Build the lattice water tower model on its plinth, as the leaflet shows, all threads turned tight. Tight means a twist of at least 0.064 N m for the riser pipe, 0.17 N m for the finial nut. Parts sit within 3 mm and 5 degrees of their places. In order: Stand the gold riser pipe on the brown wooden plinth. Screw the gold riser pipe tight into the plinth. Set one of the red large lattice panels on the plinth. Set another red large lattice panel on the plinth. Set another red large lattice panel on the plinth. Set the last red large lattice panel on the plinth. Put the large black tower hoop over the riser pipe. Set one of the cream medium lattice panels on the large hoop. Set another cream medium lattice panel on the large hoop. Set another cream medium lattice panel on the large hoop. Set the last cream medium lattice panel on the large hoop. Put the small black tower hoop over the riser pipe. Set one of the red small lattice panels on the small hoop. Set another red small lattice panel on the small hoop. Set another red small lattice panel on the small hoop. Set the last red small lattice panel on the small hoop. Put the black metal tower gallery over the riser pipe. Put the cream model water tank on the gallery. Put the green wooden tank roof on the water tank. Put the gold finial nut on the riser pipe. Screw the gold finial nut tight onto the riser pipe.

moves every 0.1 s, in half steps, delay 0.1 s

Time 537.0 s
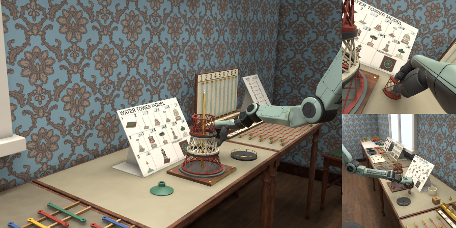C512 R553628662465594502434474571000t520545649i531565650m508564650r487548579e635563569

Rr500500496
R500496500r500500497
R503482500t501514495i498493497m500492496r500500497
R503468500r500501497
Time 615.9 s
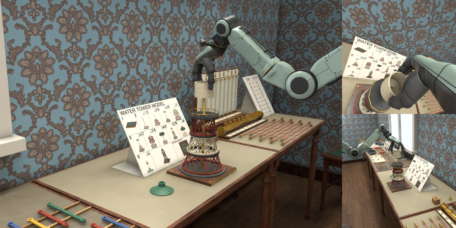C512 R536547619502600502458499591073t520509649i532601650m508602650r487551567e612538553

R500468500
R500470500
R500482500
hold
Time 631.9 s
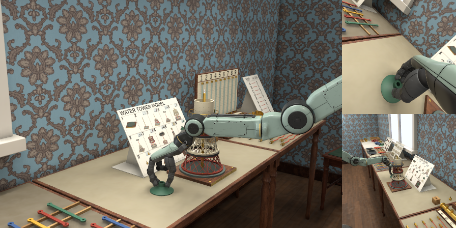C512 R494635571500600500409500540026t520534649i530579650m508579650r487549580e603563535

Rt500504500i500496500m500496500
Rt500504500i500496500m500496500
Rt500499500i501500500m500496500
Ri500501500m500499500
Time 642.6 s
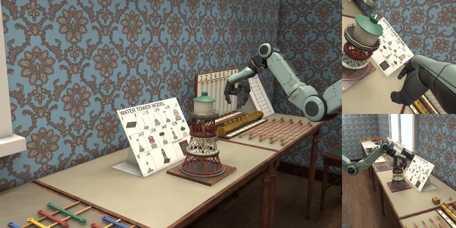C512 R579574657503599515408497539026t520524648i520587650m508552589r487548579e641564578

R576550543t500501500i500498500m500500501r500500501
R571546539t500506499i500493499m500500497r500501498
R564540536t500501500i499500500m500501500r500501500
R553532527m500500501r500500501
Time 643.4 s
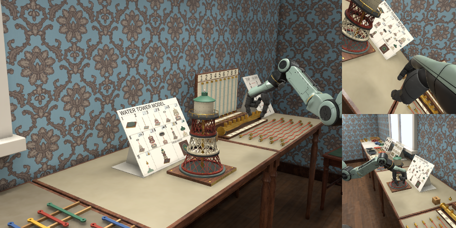C512 R604590672503599516408497539021t520528649i520585650m508552589r487548580e656569580

hold
hold
B504500500
B511500500
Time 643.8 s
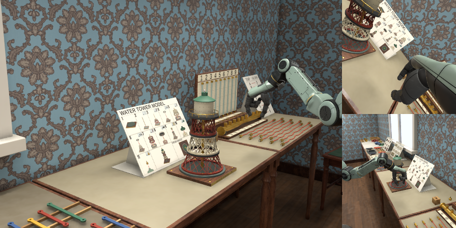C512 R604590671504599517408497538021t519528649i520585650m508552590r487548580e656569580

B518500500
B525500500
B533500500
B539500500
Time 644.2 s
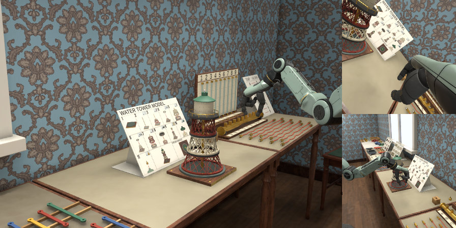C512 R600590675504599517408497538021t519528649i520585650m508552590r487548580e650569584

B544500500
B549500500
B554500500
B557500500
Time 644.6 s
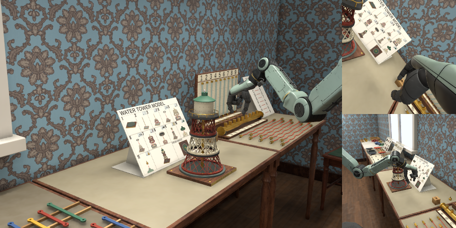C512 R583590687504599517408497538021t519528649i520585650m508552590r487548580e634569596

B560500500
B562500500
B562500500
B561500500
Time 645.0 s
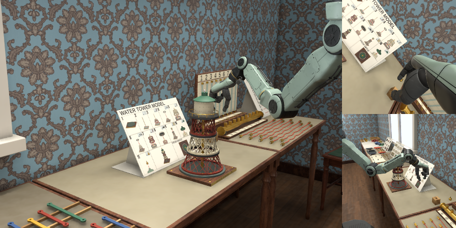C512 R561590703504599517408497538021t519528649i520585650m508552590r487548580e613569611

B561500500
B559500500
B555500500
B551500500
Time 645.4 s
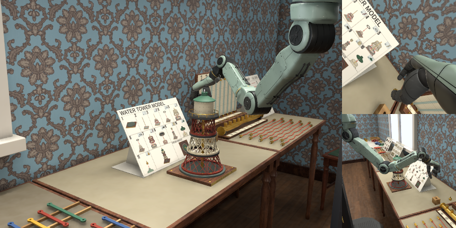C512 R539590719504599517408497538021t519528649i520585650m508552590r487548580e591569627

B547500500
B542500500
B535500500
B528500500
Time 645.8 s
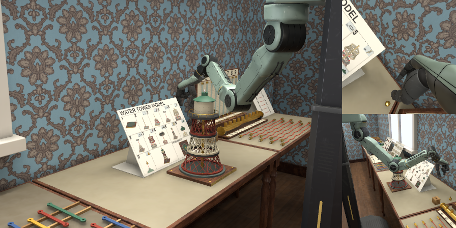C512 R522590731504599517408497538021t519528649i520585650m508552590r487548580e574569640

B521500500
B514500500
B507500500
hold
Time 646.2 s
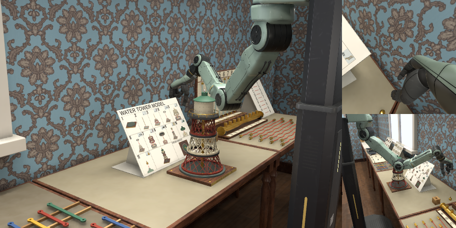C512 R514590737504599516408497538021t519528649i520585650m508552590r487548580e566569646

hold
hold
hold
hold
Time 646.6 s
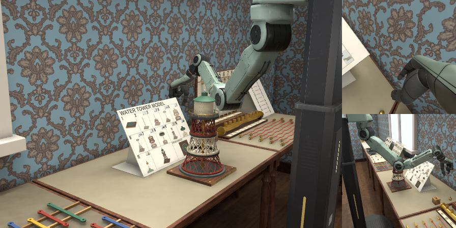C512 R514590737504599517408497538021t519528649i520585650m508552590r487548580e565569646

R507514508
R514532514
R524550522
R529564528
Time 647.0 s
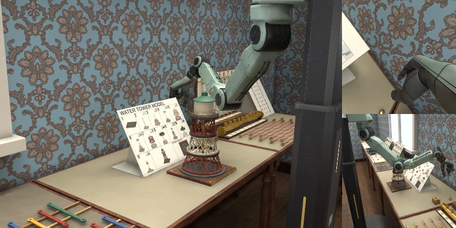C512 R515594739504599516408497538021t519528649i520585650m508552590r487548580e566569646

R533576532508498496500
R536582534515496491500
R536586534519496489500
R535584533522494489500
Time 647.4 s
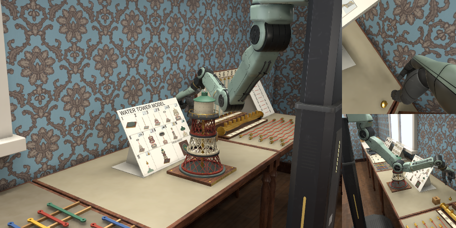C512 R522610746507598521407498537021t519528649i520585650m508552590r487548580e570570646

R532578531516496493500
R529566528508498496500
R522546520504500498500
R514532514
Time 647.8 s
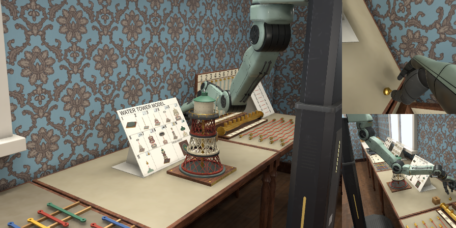C512 R530627753511594531406500534021t519528649i520585650m508552590r487548580e572570646

R507514508
hold
R500500500
hold
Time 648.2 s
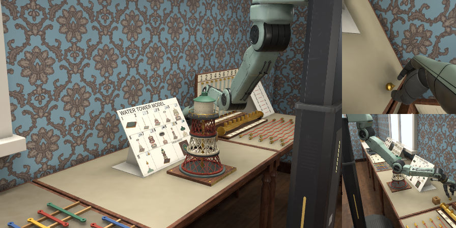C512 R532631755512594532406500534021t519528649i520585650m508552590r487548580e573569647

R500502500
R500510500
R500520500
R502526501
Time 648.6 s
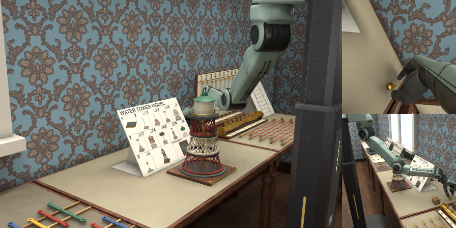C512 R532633755512594532406500534021t519528649i520585650m508552590r487548580e573569647

R502528501
R502526501
R500522500
R501512498
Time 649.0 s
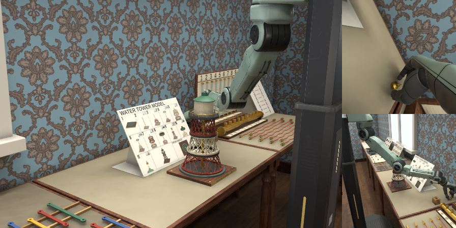C512 R532639756512594532406500534021t519528649i520585650m508552590r487548580e573568649

hold
hold
hold
Rt500503500i500496500
Rt500505500i500495500
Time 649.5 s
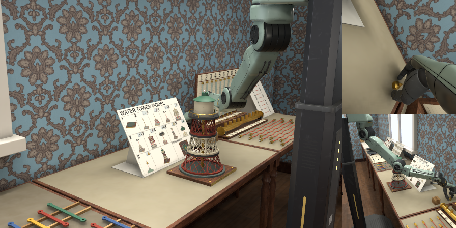C512 R532640756511594532406500534021t519528649i520585650m508552590r487548580e573568649

Ri501494500
Rt500504500i501493500
Rt500504500i501493499
R501506498i501492499
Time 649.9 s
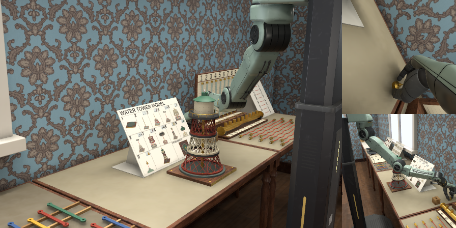C512 R532639756511594532406499534014t519533649i520581651m508552589r487548580e573568649

Rt500504500i501492499
Rt500504500i501494500
Rt500499500i500499500
Rt501503499i501495499m500500499r500500499
Rt501507498i502492497m500500497r500500496
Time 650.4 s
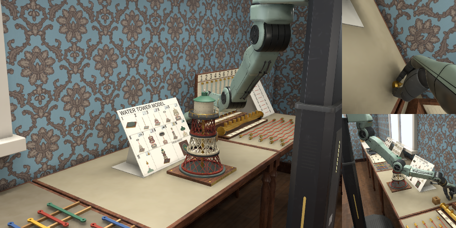C512 R532639756511594532406499534010t519536649i520577651m508552589r487548580e573568649

Rt501510498i502489497m500500496
Rt501509498m500500496r500500496
Rm500500496r500500497
R501496498t500509497i501489497m500500496r500500497
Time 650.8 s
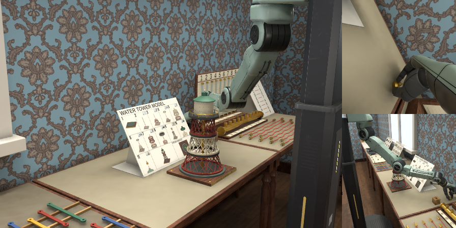C512 R532639756511594532406499534008t520537649i521576650m508552586r487549576e573568649

R501478498m500500496r500500497
R502462501t500508498i501492498m500500496r500501497
R500460500t501505499i501495499m500500496r500501497
R501470498t501504499i501496499m500501498r500501498
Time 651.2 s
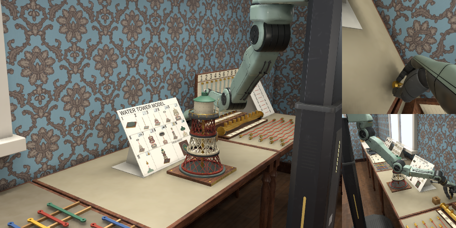C512 R532635756512594532406500534008t519537648i521575650m508552581r487549572e573569648

R500486500m500501500r500501499
Rr500501500
Rt500506499i500494499
Rt500507498i500493498m500500499
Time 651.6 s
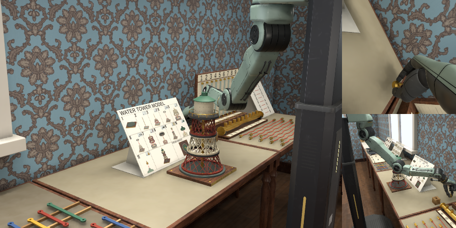C512 R532631756512594532406500534009t520536648i521576650m508553579r487550570e573569648

R498496499t501509498i501491498m500500498r500501498
R498490499i502490497e500492497
R500480500t501510498m500501498e501480498
R500468500r500500499e501468498
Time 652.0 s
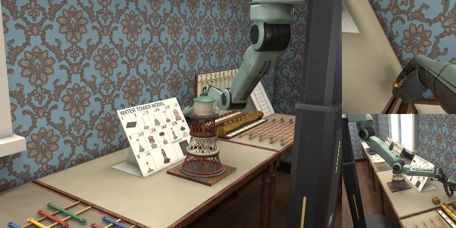C512 R532631756512594532406500534009t520536648i521575650m508553578r487551569e573568647

R501458498e501464498
R501450498e501462498
R500452500e501462498
R500462500e500462500
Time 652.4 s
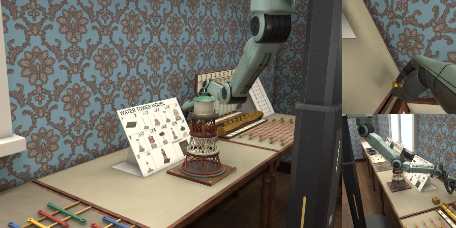C512 R532621755512594532406500534009t520536649i521575650m508554576r487551568e573561647

R500464500e500462500
R500460500e500462500
R500460500e500462500
R500464500e500462500
